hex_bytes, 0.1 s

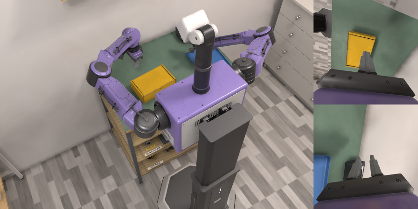R 89 1339 1465, -69 37 63, -43 -90 7, 26. L -191 1249 1178, 0 100 0, -57 0 82, 0. Base. Camera 1475, -5 81 59, 100 6 0

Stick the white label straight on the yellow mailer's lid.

7157B77BB7D174D8C8B80800800800800800800FFF800800800
